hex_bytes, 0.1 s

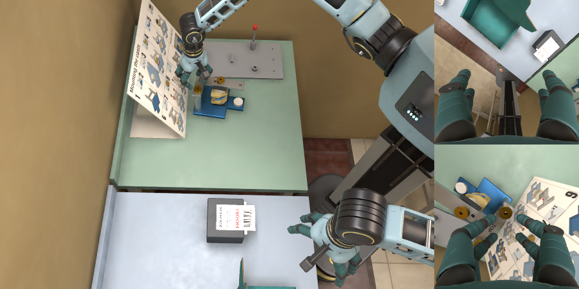R -55 965 754, 0 100 0, -87 0 -49, 32, tips 19 -24 131, 19 24 131, -19 24 131, -19 -24 131. L 226 754 164, 0 100 0, -63 0 78, 112, tips 19 66 131, 19 -66 131, -19 -66 131, -19 66 131. Camera 1139, 2 88 47, 100 -2 0

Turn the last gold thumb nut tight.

7E57E380280080080CB8280080080080080080080080080080080080080181980080080080C000800800800800800800800800800800800800
